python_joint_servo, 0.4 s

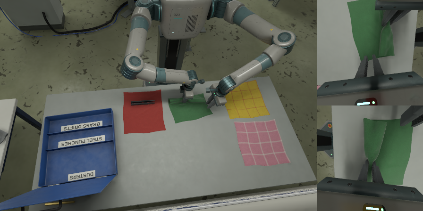R joints 93 17 -112 111 85 -69 4, 504 -22 894, 0 1 -100, 100 0 0, 14. L joints 102 30 -118 104 100 -61 -15, 578 120 938, -4 -12 -99, -99 -11 6, 18. Torso joints 752. Base. Camera 1103 -310 2045, -45 9 -89, 12 99 4
right.servo_j([1.620, 0.305, -1.951, 1.938, 1.475, -1.208, 0.074])
right.gripper.move(0.014)
left.servo_j([1.777, 0.526, -2.065, 1.819, 1.745, -1.056, -0.264])
left.gripper.move(0.018)
torso.move(0.752)
base.move(0.000, 0.000, 0.000)

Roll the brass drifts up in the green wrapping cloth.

right.servo_j([1.621, 0.304, -1.951, 1.937, 1.477, -1.210, 0.074])
right.gripper.move(0.010)
left.servo_j([1.714, 0.493, -2.080, 1.788, 1.656, -0.984, -0.205])
left.gripper.move(0.012)
